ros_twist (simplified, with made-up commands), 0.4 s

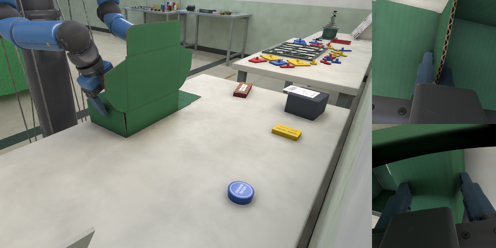R 430 -102 87, 0 42 -91, 1 -91 -42, 70. L 434 129 20, 37 0 -93, 2 -100 1, 7. Base. Camera 1028 -570 408, -50 73 -47, 81 59 4

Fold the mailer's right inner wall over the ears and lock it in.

right_twist: {linear: {x: 0.000, y: 0.008, z: -0.073}, angular: {x: -0.77, y: 0.00, z: 0.00}}
right_gripper: {position: 0.050}
left_twist: {linear: {x: 0.000, y: 0.000, z: 0.000}, angular: {x: 0.00, y: 0.00, z: 0.00}}
left_gripper: {position: 0.000}
cmd_vel: {linear: {x: 0.000, y: 0.000}, angular: {z: 0.000}}
